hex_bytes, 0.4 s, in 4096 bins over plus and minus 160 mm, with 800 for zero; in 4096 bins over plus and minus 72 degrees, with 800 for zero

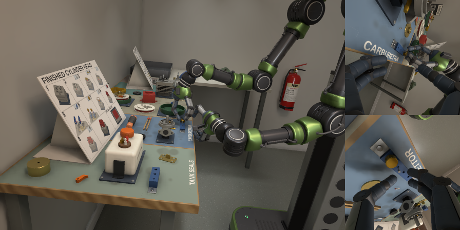R 81 383 1039, 9 89 -44, 81 -32 -48, 20, tips 0 -19 146, 12 17 147, -12 17 146. L 125 363 913, -42 41 81, -26 -91 33, 53, tips 0 36 133, 12 -34 134, -12 -34 134. Base. Camera 426, 3 34 94, 100 -9 0

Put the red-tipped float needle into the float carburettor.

6A682373F8888C0777C158007D580080083880080083A800800800800800800800949800800800800800800800800800800800800
